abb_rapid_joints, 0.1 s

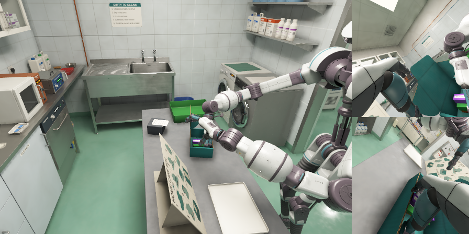R joints 59 30 -61 81 82 -58 -64, 722 -28 23, 24 4 -97, -8 100 2, 98, tips 21 -2 153, 30 117 154, 6 116 154. L joints 44 41 -37 96 80 -24 -32, 794 129 222, 54 -43 -72, -48 55 -69, 119, tips 21 13 152, 30 -129 154, 5 -129 154. Torso joints 562. Base. Camera 823 1062 843, 7 -87 -50, -100 -9 1
T_ROB_R: MoveAbsJ [58.9,30.0,-61.1,80.8,82.0,-58.4,-64.3], vmax, fine, tool0;
T_ROB_R: g_MoveTo 98.3;
T_ROB_R: Set_thumb [20.7,-2.1,153.1];
T_ROB_R: Set_index [29.5,116.8,154.5];
T_ROB_R: Set_middle [5.8,116.3,154.4];
T_ROB_L: MoveAbsJ [44.5,41.4,-37.2,96.1,79.8,-24.3,-31.6], vmax, fine, tool0;
T_ROB_L: g_MoveTo 119.0;
T_ROB_L: Set_thumb [20.8,13.1,151.9];
T_ROB_L: Set_index [30.1,-129.3,153.6];
T_ROB_L: Set_middle [5.3,-128.6,154.3];
Set_torso [562.4];
Set_base [0.0,0.0,0.0];

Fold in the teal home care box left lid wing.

T_ROB_R: MoveAbsJ [58.8,29.4,-61.6,79.6,81.5,-58.2,-65.3], vmax, fine, tool0;
T_ROB_R: g_MoveTo 83.3;
T_ROB_R: Set_thumb [26.0,7.2,154.2];
T_ROB_R: Set_index [33.7,117.0,154.8];
T_ROB_R: Set_middle [5.8,116.8,154.3];
T_ROB_L: MoveAbsJ [45.1,41.3,-37.0,96.0,80.0,-24.6,-31.8], vmax, fine, tool0;
T_ROB_L: Set_thumb [21.0,13.2,151.9];
T_ROB_L: Set_index [30.0,-129.3,153.6];
T_ROB_L: Set_middle [5.4,-128.0,154.3];
Set_torso [560.6];
Set_base [0.0,-0.1,0.0];
